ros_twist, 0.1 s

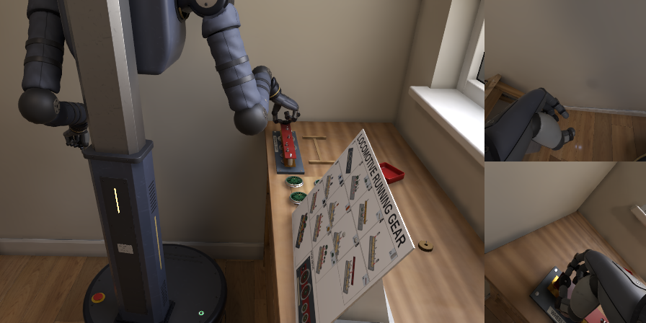R 369 -422 810, 0 0 -100, 38 -92 0, 10, tips 19 30 106, 18 65 108, 6 45 70, -10 41 62, -21 40 56. L 204 317 706, 0 0 -100, -70 -72 0, 10, tips 15 -29 124, 15 -64 126, 6 -44 74, -10 -40 66, -22 -39 59. Base. Camera -1017 -492 1418, 86 14 -49, 17 -99 1

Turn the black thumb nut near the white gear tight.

right_twist: {linear: {x: 0.000, y: 0.000, z: 0.000}, angular: {x: 0.00, y: 0.00, z: 0.00}}
right_gripper: {position: 0.015}
right_thumb: {thumb_x: 0.000, thumb_y: 0.000, thumb_z: 0.000}
right_index: {index_x: -0.002, index_y: 0.017, index_z: 0.002}
right_middle: {middle_x: 0.000, middle_y: 0.000, middle_z: 0.000}
right_ring: {ring_x: 0.000, ring_y: 0.000, ring_z: 0.000}
right_little: {little_x: 0.000, little_y: 0.000, little_z: 0.000}
left_twist: {linear: {x: 0.000, y: 0.000, z: 0.000}, angular: {x: 0.00, y: 0.00, z: 0.00}}
left_gripper: {position: 0.010}
left_thumb: {thumb_x: 0.000, thumb_y: 0.000, thumb_z: 0.000}
left_index: {index_x: 0.000, index_y: 0.000, index_z: 0.000}
left_middle: {middle_x: 0.000, middle_y: 0.000, middle_z: 0.000}
left_ring: {ring_x: 0.000, ring_y: 0.000, ring_z: 0.000}
left_little: {little_x: 0.000, little_y: 0.000, little_z: 0.000}
cmd_vel: {linear: {x: 0.000, y: 0.000}, angular: {z: 0.00}}
